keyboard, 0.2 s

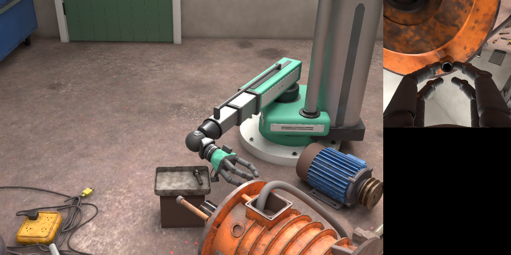R 176 874 1144, 68 13 -72, 66 31 69, 21, tips 18 -18 147, 18 19 147, -18 16 147, -18 -16 147. Camera 1184, 0 51 86, 100 1 0

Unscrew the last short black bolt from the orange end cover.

> d1 x2 thumb 0 1 0 index 0 1 0 middle 0 -1 0 ring 0 1 0
